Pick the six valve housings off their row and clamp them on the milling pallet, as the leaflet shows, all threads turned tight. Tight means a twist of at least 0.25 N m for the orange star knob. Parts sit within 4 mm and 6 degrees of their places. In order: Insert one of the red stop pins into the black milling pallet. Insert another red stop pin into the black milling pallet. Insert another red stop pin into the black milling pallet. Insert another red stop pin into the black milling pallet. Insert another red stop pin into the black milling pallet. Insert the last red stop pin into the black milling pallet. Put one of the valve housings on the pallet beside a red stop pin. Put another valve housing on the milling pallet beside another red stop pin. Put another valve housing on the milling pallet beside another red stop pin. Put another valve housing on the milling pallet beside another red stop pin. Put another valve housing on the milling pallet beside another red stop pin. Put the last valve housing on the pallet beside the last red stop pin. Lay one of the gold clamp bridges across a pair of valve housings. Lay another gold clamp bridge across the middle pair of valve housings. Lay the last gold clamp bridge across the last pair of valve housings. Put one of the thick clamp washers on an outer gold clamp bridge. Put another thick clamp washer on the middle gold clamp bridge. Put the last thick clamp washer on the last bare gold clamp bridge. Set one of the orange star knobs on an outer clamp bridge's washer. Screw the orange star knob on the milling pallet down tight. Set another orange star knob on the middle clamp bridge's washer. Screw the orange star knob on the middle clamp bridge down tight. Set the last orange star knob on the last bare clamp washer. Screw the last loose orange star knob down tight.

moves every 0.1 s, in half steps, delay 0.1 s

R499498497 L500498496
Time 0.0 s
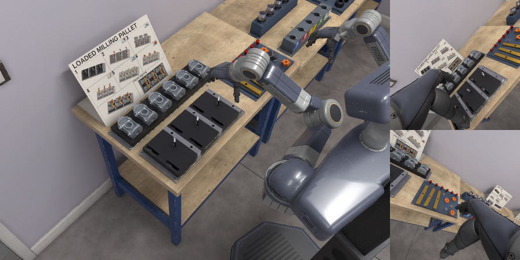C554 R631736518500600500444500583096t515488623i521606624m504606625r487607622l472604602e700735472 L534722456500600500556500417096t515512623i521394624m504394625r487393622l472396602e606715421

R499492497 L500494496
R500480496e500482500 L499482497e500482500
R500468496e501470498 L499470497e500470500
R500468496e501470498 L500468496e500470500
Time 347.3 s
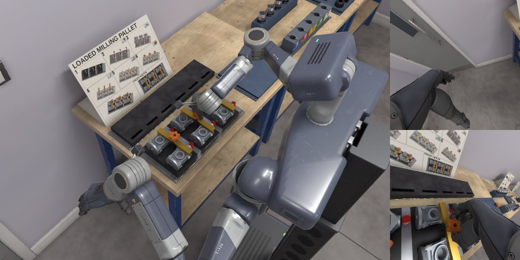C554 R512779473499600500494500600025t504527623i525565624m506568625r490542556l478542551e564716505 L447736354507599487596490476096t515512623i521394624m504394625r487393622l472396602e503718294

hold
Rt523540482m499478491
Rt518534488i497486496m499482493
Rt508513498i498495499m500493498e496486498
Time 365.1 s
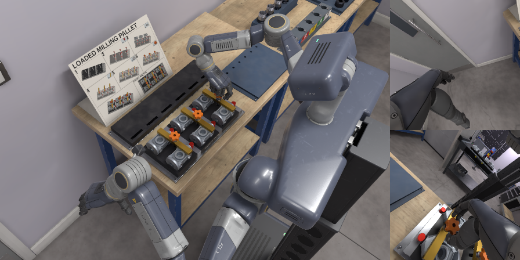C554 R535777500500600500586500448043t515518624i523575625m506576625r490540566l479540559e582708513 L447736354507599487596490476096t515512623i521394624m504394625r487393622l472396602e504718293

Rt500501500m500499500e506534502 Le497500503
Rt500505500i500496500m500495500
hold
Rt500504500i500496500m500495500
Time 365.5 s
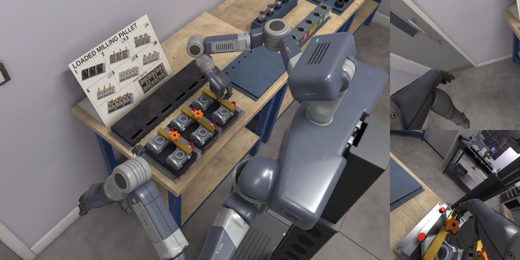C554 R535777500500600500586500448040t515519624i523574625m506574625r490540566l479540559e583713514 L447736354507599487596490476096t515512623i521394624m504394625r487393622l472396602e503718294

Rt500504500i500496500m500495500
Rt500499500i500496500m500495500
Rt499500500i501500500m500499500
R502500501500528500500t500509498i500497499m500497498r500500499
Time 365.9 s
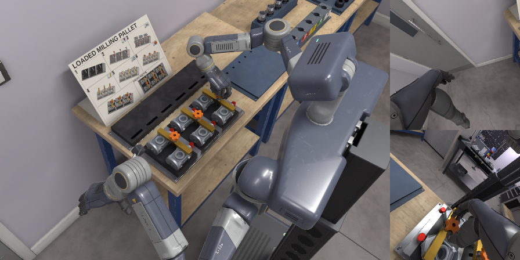C554 R535777499500600500586500448033t515522625i524570625m506569626r490540566l479540559e583713514 L447736354507599487596490476096t515512623i521394624m504394625r487393622l472396602e503718294

R502500501500574500500t501518496i499494498m500493497r500500497l500500497
R504500502499602502500t503522494i498491498m499490496e568528514
R504500500499608502500r500500497e581520513
R504500500499610502500i499490498m499489497r500500497l501500498
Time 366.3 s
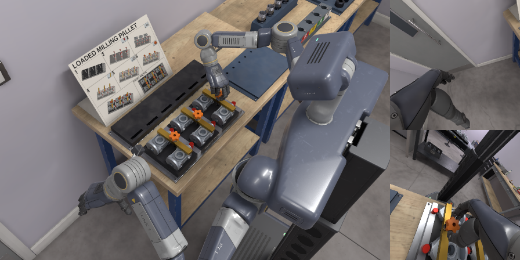C554 R535777500500600500544500410030t514525624i523570625m506569625r490540563l479540556e592717516 L447736354507599487596490475096t515512623i521394624m504394625r487393622l472396602e504718293

R503500499499610502500r500500497l501501498e603514503
R503500499500610500500r500500497l500501498
R503500499500610500500r500500497l500500498e608502488
R503500499501612503500t503521494l500500498
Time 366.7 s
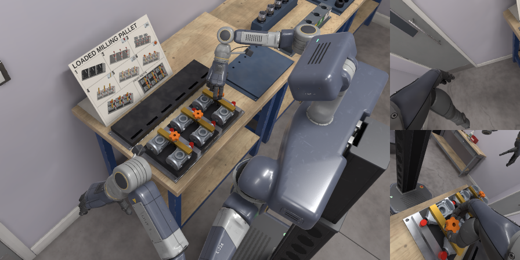C554 R535777500501600500464500407029t515524624i524569625m506568625r490540560l479541554e613720516 L447736354507599487596490476096t515512623i521394624m504394625r487393622l472396602e504718293

R504500500501612503500e595480476
R503500499501598503500r500501498l500501498
R503500499502580501500e542450488
R503500499500570500500
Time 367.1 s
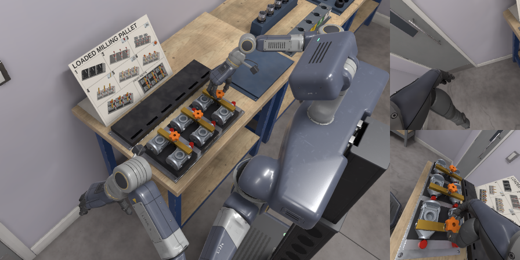C554 R535777500500600500409500459029t515525624i524569625m506568625r491540557l479541552e633716512 L447736354507599487596490476096t515512623i521394624m504394625r487393622l472396602e504718294

R503500499500566500500m500490496r499502499e504426495
R503500499500562500500e494440498
R503500497500558500500
R503500497500556500500
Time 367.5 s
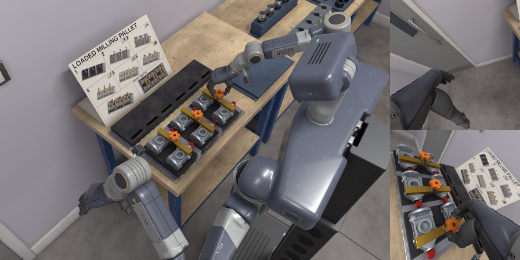C554 R535778500501600500400501506029t515525624i524569625m506568625r490542556l478541551e635702510 L447736354507599487596490476096t515512623i521394624m504394625r487393622l472396602e503718294

R502500496500562500500
R501500498500574500500
R501500498500584500500
R501500498500596500500
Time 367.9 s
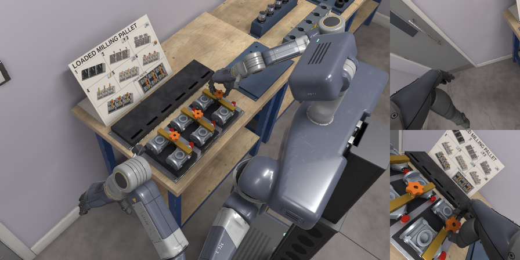C554 R535778500500600500415500553029t515525624i524569625m506568625r490542556l478541551e631706512 L447736354507599487596490476096t515512623i521394624m504394625r487393622l472396602e503718294

R500500500500606500500e388556523
R500500500500610500500e370548513
R500500500501608498500e368524504
R501500498502574496500e405502498
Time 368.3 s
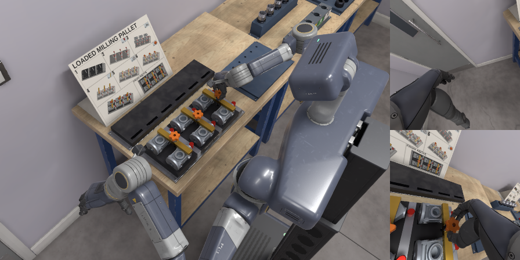C554 R535778500499600499477500597029t514524624i524569625m506568625r490542556l478541551e610718517 L447736354507599487596490476096t515512623i521394624m504394625r487393622l472396602e503718294

R503498499502532496500
Rt505521495r500501500l500501500
hold
R502500501500500500500t504518495i499492498m500492497
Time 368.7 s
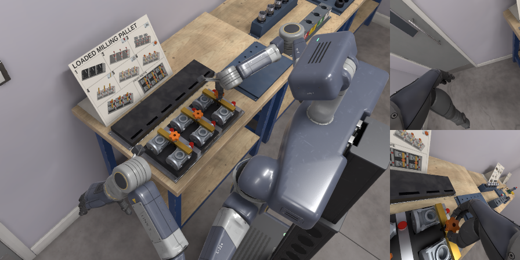C554 R535778500500600500500500600029t515524624i524569625m506568625r490543556l478542551e599719516 L447736354507599487596490476096t515512623i521394624m504394625r487393622l472396602e504718294

Rt501508498i499496499m500496499e497490501
Rt499500500i500501500m500501500r500499500l500499500e497478503
Rt499498500i500502500m500502500
R501500498498496499500t500498500i500503500m500503500e499478502
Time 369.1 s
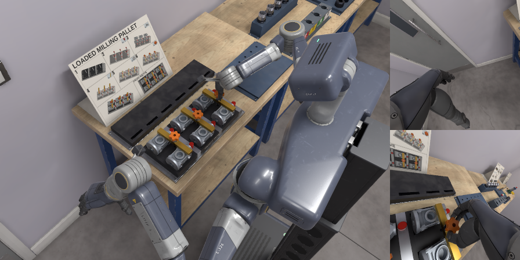C554 R535778500499600501500499600032t514522624i524570625m506569625r490542556l478542551e598716517 L447736354507599487596490476096t515512623i521394624m504394625r487393622l472396602e503718294

R503500499500462500500t500497500i500504500m500504500e531466505
R504500500500420500500t501496500i500504500m500505500r500500503l501499502e585476504
R506498501500396500500i500503500r500499504l501497503
R506498501500390500500r500497504l501499505e629466484
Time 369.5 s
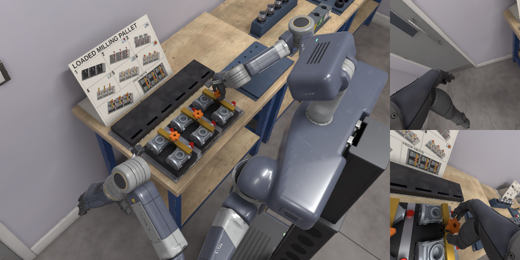C554 R534778499500600500462500592041t514519624i524574625m506574625r490541558l478541552e606711517 L447736354507599487596490476096t515512623i521394624m504394625r487393622l472396602e503718294

R504498500500396500500i500501500r500499506l500499503
R501498498500406500500l500500502e574444475
R501500498499418502500l500500502
R502498501499432502500r500500502e521446483
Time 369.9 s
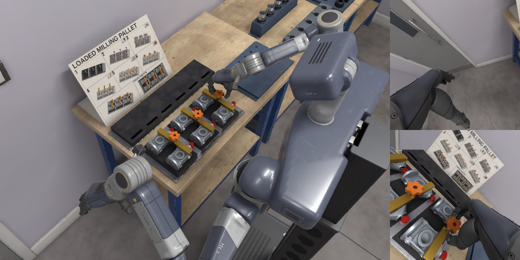C554 R535778499501600500409501542043t515518624i524576625m506576625r490540564l478539556e628702513 L447736354507599487596490476096t515512623i521394624m504394625r487393622l472396602e503718294

R501498503499444502500l501500502e513472490
R501498503499448502500r500500501
R501498503499448502500l500500502
R501498503500444500500l500500501
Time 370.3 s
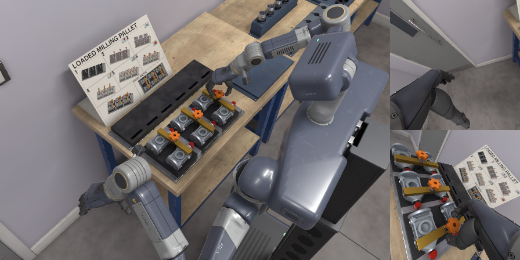C554 R535778500501600501400501500043t515518624i524576625m506576625r490540566l479539558e631694510 L447736354507599487596490476096t515512623i521394624m504394625r487393622l472396602e503718294

R503500499500438500500l500500501
R502498496499434502500
R502498496499424502500e473568512
R501500498500406500500
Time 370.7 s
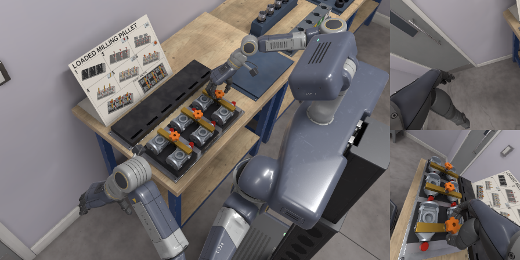C554 R535778500500600500411500454043t515518624i524576625m506576625r490540566l479539560e633709512 L447736354507599487596490476096t515512623i521394624m504394625r487393622l472396602e503718294

R502500501501394498500e416534523
R500500500501390498500e395512522
R501498498500388500500
R503498499502388501500e390494507
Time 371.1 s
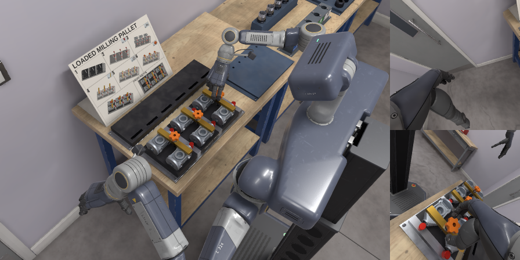C554 R535778500500600500470500405043t515518624i524576625m506576625r490540566l479539560e617717516 L447736354507599487596490476096t515512623i521394624m504394625r487393622l472396602e503718294

R503500499503390499500
R502500501503390499500e392480493
R502500501503388499500e403470487
R502498501503388499500e410448481
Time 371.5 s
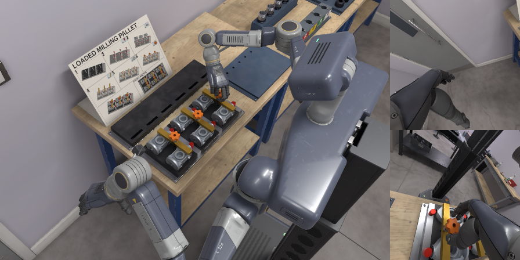C554 R535778499499600499550500414043t515518624i524576625m506576625r490540566l479539560e595716516 L447736354507599487596490476096t515512623i521394624m504394625r487393622l472396602e504718293

R502498501503414499500e434452482
R502498501503460499500
hold
hold
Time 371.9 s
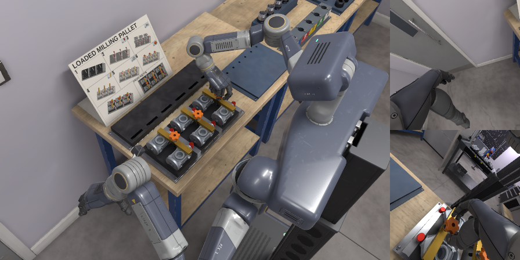C554 R535777499500600500585500448043t515518624i524576625m506576625r490540566l479539560e582708513 L447736354507599487596490476096t515512623i521394624m504394625r487393622l472396602e504718293

hold
R502500501
hold
R503500499500498500500e502516501
Re503530503
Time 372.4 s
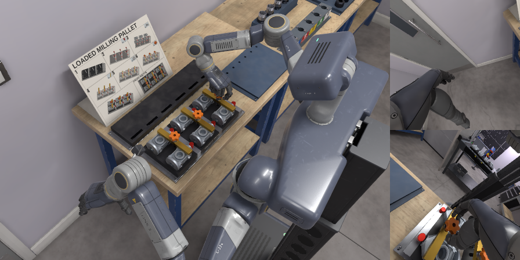C554 R535778500500600500585500448043t515518624i524576625m506576625r490540566l479539560e582708513 L447736354507599487596490476096t515512623i521394624m504394625r487393622l472396602e504718293

Rt500503500i500498500m500498500e502532501
Rt500505500i500495500m500495500
hold
Rt500504500i500496500m500495500
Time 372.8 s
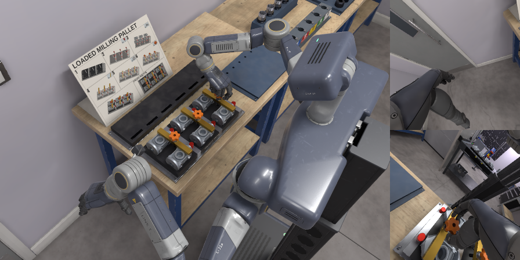C554 R535778500500600500586500449039t515520624i524573625m506573625r490540566l479539560e583713514 L447736354507599487596490476096t515512623i521394624m504394625r487393622l472396602e504718293

Rt500501500i500496500m500495500
Rt500499500i500496500m500495500
R502498501500504500500t500502500i500499500m500499500
R502500501502538501500t501512498i500497499m500497498r500500499l500500499
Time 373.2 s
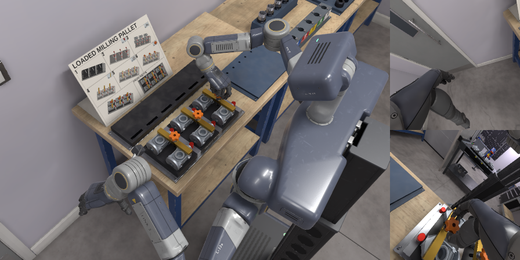C554 R535778499500600500586500449033t515521624i524569625m506569626r490540566l479539560e583713514 L447736354507599487596490476096t515512623i521394624m504394625r487393622l472396602e504718293

R502500501501582503500t502520495i499493498m500493497r500500497l501500497
R502500501499604502500t503522494i499490497m500490496e568524514
R504500500499608502500t502519495i499491498r500500497l501501497
R504500500499610502500t502519495i498490498m500489497r500500497l501500497e595516508
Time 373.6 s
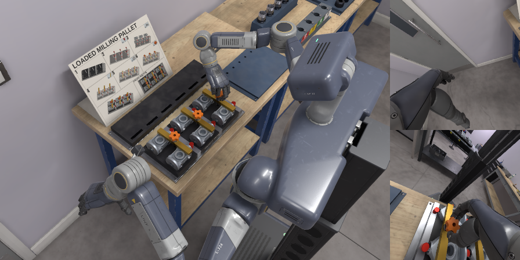C554 R535778500500600501550500413030t515524624i524569625m506569625r490540563l479539557e592717516 L447736354507599487596490475096t515512623i521394624m504394625r487393622l472396602e504718293

R503500499500610500500t503521494m499488496r500500497l500500498
R503500499500610500500r500500497l500500498e607506494
R503500499499610502500i499490497r500501497l500500498
R503500499499610502500e602486481
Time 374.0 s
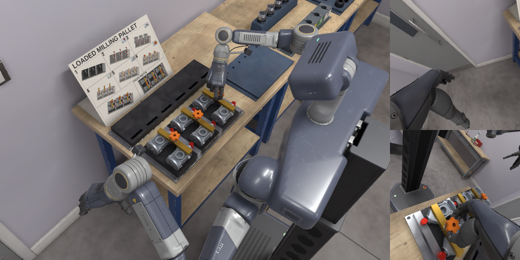C554 R535778500500600501469501405029t515524624i523569625m506568625r490540560l479539554e614719516 L447736354507599487596490476096t515512623i521394624m504394625r487393622l472396602e504718293

R503500499500610500500m500489496r500501498l500501498
R503500499500596500500
R503500499501578503500e539446486
R503500499502568501500t502519495i499491498m500490497r499501499l500501499
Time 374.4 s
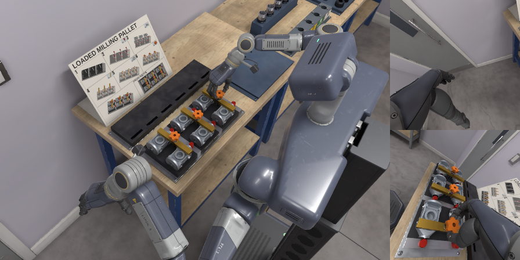C554 R535778500501600500411501455029t515524624i524568625m506568625r490541557l479540552e633714512 L447736354507599487596490476096t515512623i521394624m504394625r487393622l472396602e503718294

R503500499500562500500t502516496i499493498m500492497
R503500499500556500500t502518496i499491498m500491497r500501499l500501499e482418497
R503500499500552500500t502515497i499493499m500492498r500502499
R503500497500550500500i498492498m500491497
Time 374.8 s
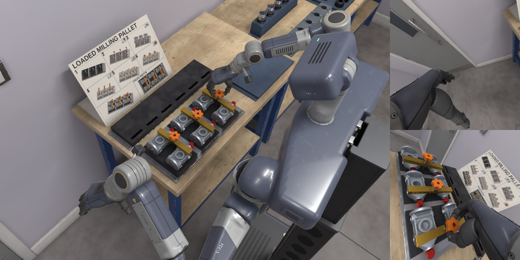C554 R535778500500600500400500501030t515524624i524569625m506569625r490542556l478541551e633698510 L447736354507599487596490476096t515512623i521394624m504394625r487393622l472396602e503718294

R503500497500552500500t503518496i498491498m500490497
R503502499500564500500t503520495i498490498m500489496
R503500499500578500500t504521494i499490497e463562521
R502500501500590500500
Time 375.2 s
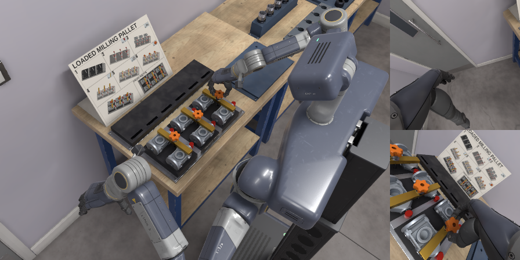C554 R535778500500600500409500541030t514524624i524569625m506569625r490543556l478542550e630701512 L447736354507599487596490476096t515512623i521394624m504394625r487393622l472396602e503718294

R500500500500602500500i499489497m499488496e399554526
R500500500500610500500e374544520
R500500500500612500500
R503500499501592498500e392530497
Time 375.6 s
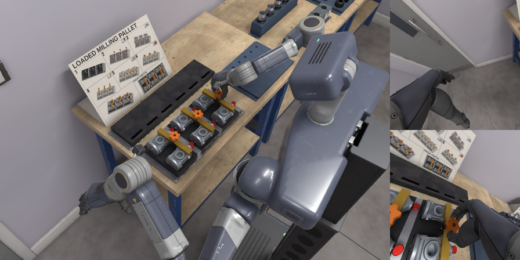C554 R535778500499600499459500591029t515524624i524568625m506568625r490543556l478542550e612712517 L447736354507599487596490476096t515512623i521394624m504394625r487393622l472396602e503718294

R503500499502548496500
R503498499501514498500
hold
hold
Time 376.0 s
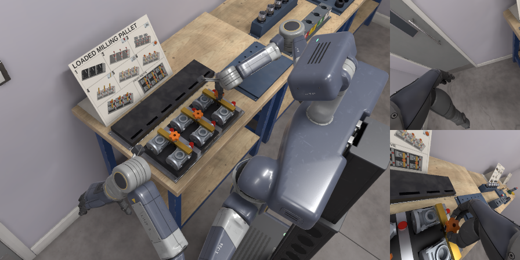C554 R535778500499600500500500600029t514523624i524568625m506568625r490543556l478542550e598715517 L447736354507599487596490476096t515512623i521394624m504394625r487393622l472396602e503718294

Rt502512497i499495499m500494498
Rt500501500i500499500m500499500
Rt500499500i500501500m500501500
R503500499500492500500t500498500i500503500m500503500
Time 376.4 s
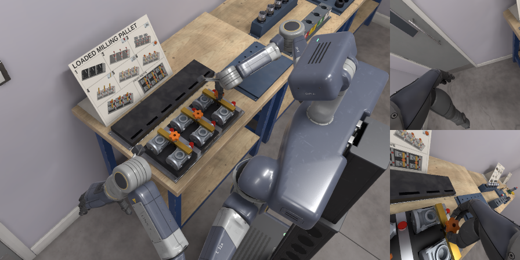C554 R535778500500600500500500600032t515522624i524569625m506569626r490543556l478542550e598716517 L447736354507599487596490476096t515512623i521394624m504394625r487393622l472396602e503718294

R503500499500454500500t500497500i500504500m500504500e542476503
R503500499500414500500t500495500i500505500m500506500r500499502l500499501
R504498500500394500500t500497500i500504500r500498504l500499503e621456493
R504498500500390500500r500497505l501498506e619448482
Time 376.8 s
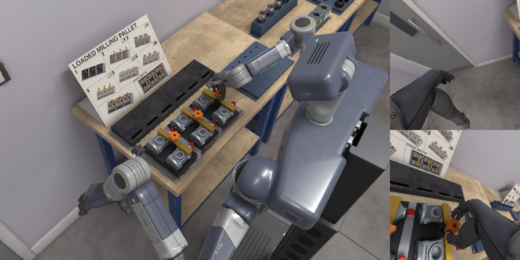C554 R534778499500600500458500591041t514518624i524574625m506574626r490543557l478541551e608711517 L447736354507599487596490476096t515512623i521394624m504394625r487393622l472396602e503718294

R504500500500396500500r500499506l500500504
R503500499498404499500i500501500l500500502e572440475
R503500499499420502500r500501503l500500502
R500496500498436504500r500500502e522464485
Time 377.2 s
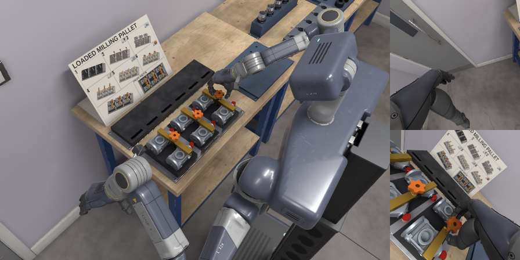C554 R535778499502600500407501538043t514517624i524575625m506576626r490541563l478540556e628700512 L447736354507599487596490476096t515512623i521394624m504394625r487393622l472396602e503718294

R502496501499448502500r500500502e512484492
R503498503499452502500l500500502e514516497
R501500503499450502500r500499501e525562502
R502498501500442500500l501500501e524602504
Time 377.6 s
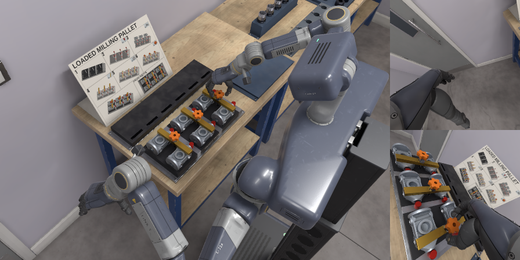C554 R535778500501600500400501499044t514517624i524576625m506576626r490541565l478540558e632696510 L447736354507599487596490476096t515512623i521394624m504394625r487393622l472396602e503718294

R503498499500434500500l501499501e510622502
R501500498499430502500e486608503
R501500498500416500500
R503500499503400499500
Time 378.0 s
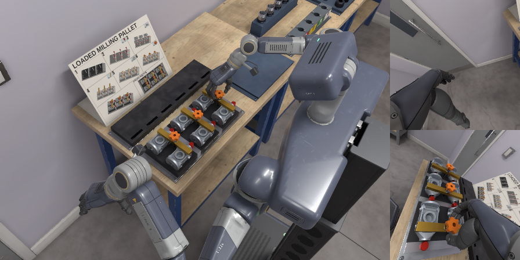C554 R535778500500600500413500451044t514517624i524576625m506576626r490540566l479539560e634719511 L447736354507599487596490476096t515512623i521394624m504394625r487393622l472396602e503718294

R501500498502390501500e405512524
R500500500500388500500
R500498500501388498500e384480517
R503498499503390499500e387468510
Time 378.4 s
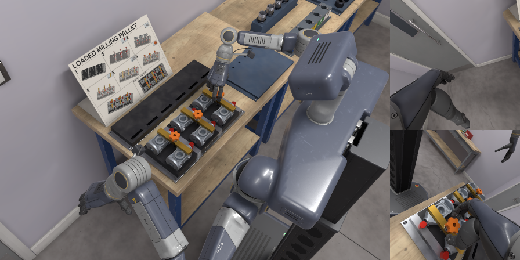C554 R535778500499600499476499403044t514517624i524576625m506576626r490540566l479539560e616724515 L447736354507599487596490476096t515512623i521394624m504394625r487393622l472396602e503718294

R503498499503390499500e391466501
R502500501503390499500e398464493
R500500500503388499500e401438488
R502498501503392499500e412438482
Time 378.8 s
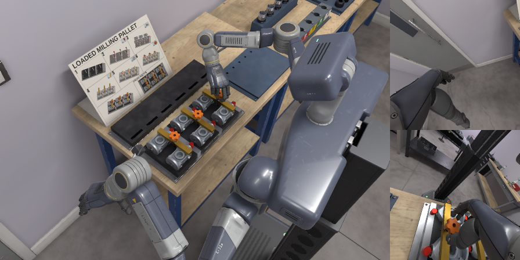C554 R535778499499600499556500417044t514517624i524576625m506576626r490540566l479539560e594717516 L447736354507599487596490476096t515512623i521394624m504394625r487393622l472396602e504718293

R501496503503428499500
R502498501500472500500
R504500502500494500500
hold
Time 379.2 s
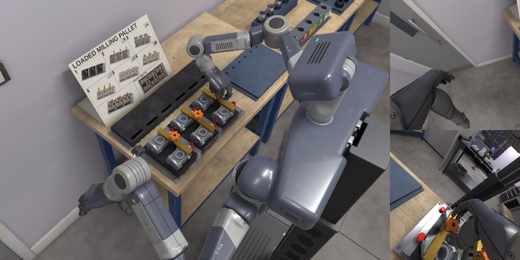C554 R535778499500600500586500448044t514517624i524576625m506576626r490540566l479539560e583709514 L447736354507599487596490476096t515512623i521394624m504394625r487393622l472396602e504718293

hold
hold
hold
Re502514501
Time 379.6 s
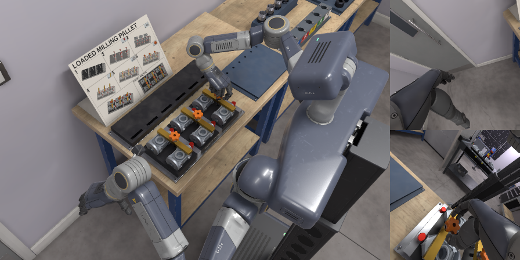C554 R535778500500600500586500448044t514517624i524576625m506576626r490540566l479539560e582709513 L447736354507599487596490476096t515512623i521394624m504394625r487393622l472396602e504718293

Re504530500
Rt501505500i500495500m500494500e506532501
hold
Rt500505500i500495500m500494500
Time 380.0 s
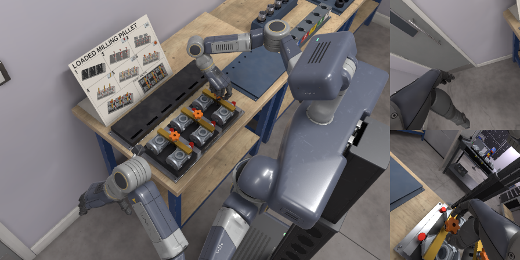C554 R535778500500600500586500448038t515520624i524573625m506573626r490540566l479539560e583714514 L447736354507599487596490475096t515512623i521394624m504394625r487393622l472396602e504718293

Rt500504500i500495500m500494500
Rt500501500i500495500m500499499
Rt500499500i500497500
R502500501500510500500t500509498i499497499m500495498r500500499l500500499
R502500501500550500500t501517496i498494498m500491497r500500497l500500497
